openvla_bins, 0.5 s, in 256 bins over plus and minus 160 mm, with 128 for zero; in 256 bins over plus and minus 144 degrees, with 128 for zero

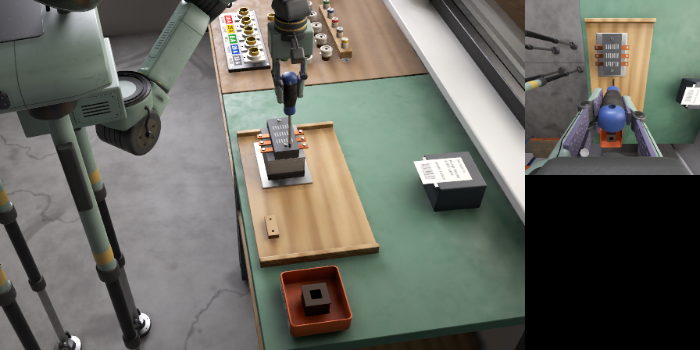R 57 -180 1239, 2 72 69, 99 -11 9, 31. Base. Camera 1012, -1 -72 -69

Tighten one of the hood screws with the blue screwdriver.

128 125 130 128 108 109 46 128 128 128
